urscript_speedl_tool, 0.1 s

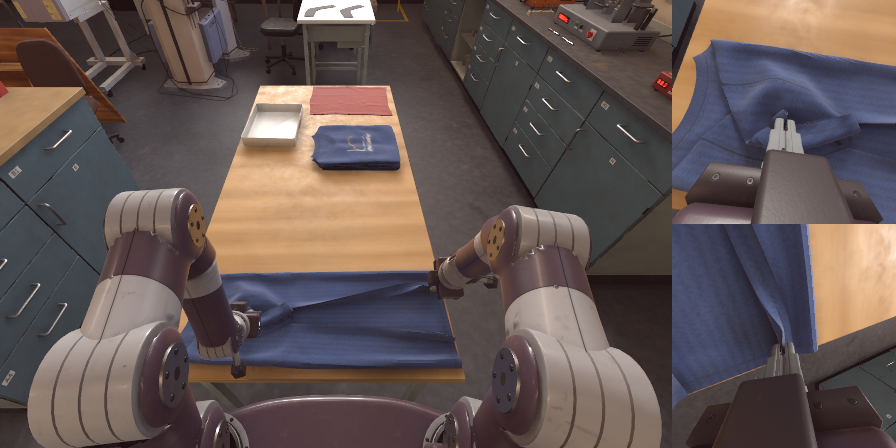R 271 738 436, 0 94 33, 0 -33 94, 5. L -222 730 346, -7 81 58, 100 7 2, 4. Base. Head 0 48. Camera 1571, 0 74 67, 100 0 0

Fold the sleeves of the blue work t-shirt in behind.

speedl(in_tool([-0.001, 0.005, 0.001, 0.00, 0.00, 0.00]), a=5) # right
rq_move(202) # right
speedl(in_tool([0.028, 0.002, 0.027, 0.00, 0.00, 0.00]), a=5) # left
rq_move(202) # left
set_base([0.000, 0.000, 0.00])
set_head([0.00, 0.00])
